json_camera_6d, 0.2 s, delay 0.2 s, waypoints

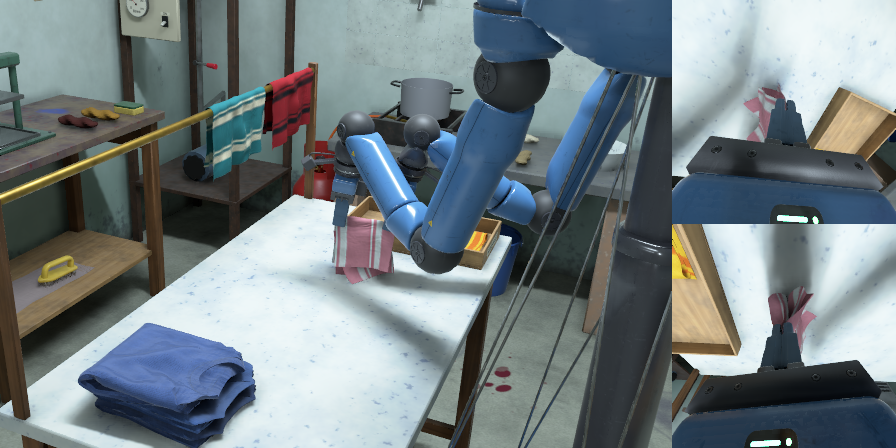R 119 1 1633, -26 85 46, -16 43 -89, 3. L 9 -10 1647, -15 83 55, 17 -52 84, 2. Base. Camera 759, 5 -92 -39
{"right": {"position": [0.119, 0.001, 1.633], "rotation": [0.953, 0.303, -0.023, -0.159, 0.432, -0.888], "gripper": 0.003}, "left": {"position": [0.009, -0.010, 1.647], "rotation": [-0.974, -0.216, 0.067, 0.173, -0.521, 0.836], "gripper": 0.002}, "base": [0.000, 0.000, 0.000]}

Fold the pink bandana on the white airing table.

{"right": {"position": [0.119, 0.001, 1.632], "rotation": [0.952, 0.304, -0.024, -0.161, 0.434, -0.886], "gripper": 0.000}, "left": {"position": [0.010, -0.010, 1.645], "rotation": [-0.974, -0.215, 0.070, 0.174, -0.517, 0.838], "gripper": 0.000}, "base": [0.012, -0.065, -0.121]}
